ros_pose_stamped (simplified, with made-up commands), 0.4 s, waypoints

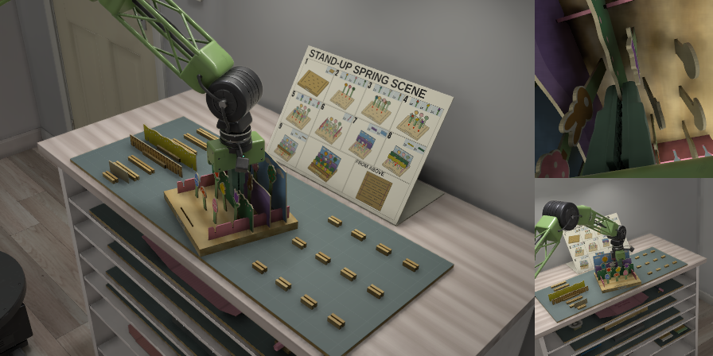R 1060 -94 67, 0 0 -100, -73 -69 0, 2. Base. Camera 1442 -1122 806, -25 81 -53, 95 30 1
pose: {position: {x: 1.0604, y: -0.0944, z: 0.0671}, orientation: {x: 0.918, y: -0.395, z: 0.001, w: 0.000}}
gripper: {position: 0.0019}
base: {forward: 0.0000, left: 0.0000, turn_left: 0.000}

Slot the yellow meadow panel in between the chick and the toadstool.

pose: {position: {x: 1.0605, y: -0.0946, z: 0.0885}, orientation: {x: 0.918, y: -0.395, z: 0.002, w: 0.000}}
gripper: {position: 0.0169}
base: {forward: -0.0001, left: 0.0001, turn_left: 0.000}
